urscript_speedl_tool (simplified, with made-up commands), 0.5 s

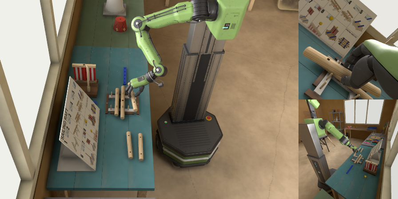R 22 1367 1332, -24 97 -5, -95 -25 -20, 19, tips 15 30 124, 24 64 125, 6 64 125, -10 43 56. Base. Camera 1482, 6 72 69, 100 -8 0

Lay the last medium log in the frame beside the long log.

speedl(in_tool([-0.065, 0.017, 0.060, 0.00, -0.07, 0.29]), a=5)
rq_move(245)
set_thumb([0.000, 0.000, 0.000])
set_index([0.000, 0.000, 0.000])
set_middle([0.000, 0.000, 0.000])
set_ring([0.000, 0.000, 0.000])
set_base([0.000, 0.000, 0.000])
